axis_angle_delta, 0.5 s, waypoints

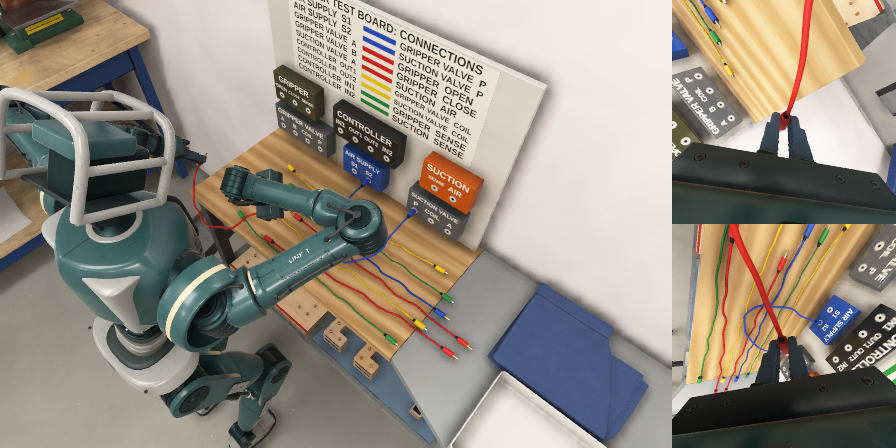R 388 -86 207, 59 -12 -80, 66 64 39, 13. L 393 338 79, 65 -25 -71, -33 75 -57, 13. Base. Camera -81 -650 1105, 44 40 -81, 66 -75 -1

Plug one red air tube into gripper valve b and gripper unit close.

right position: 0.0 0.0 0.0; rotation: -0.72 -0.62 -0.31 0.1; gripper: 0.0
left position: 0.0 0.0 0.0; gripper: 0.0
base: 0.0 1.9 0.0
